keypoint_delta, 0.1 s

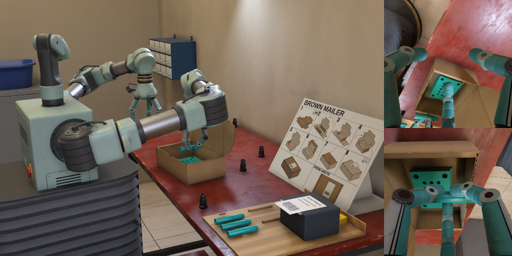R -16 485 1522, -6 99 11, -100 -7 2, 16, tips 0 -14 144, 12 5 143, -18 10 146. L -193 434 1751, 0 100 0, 10 0 100, 67, tips 0 41 144, 36 -20 144, -36 -20 144. Base. Camera 604, -1 26 96, 100 3 0

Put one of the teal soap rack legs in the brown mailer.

R471503572485498504514500503t500503499i494503499m512493494 L500500500500500495501500504t500500500i500500500m500500500 B500500500
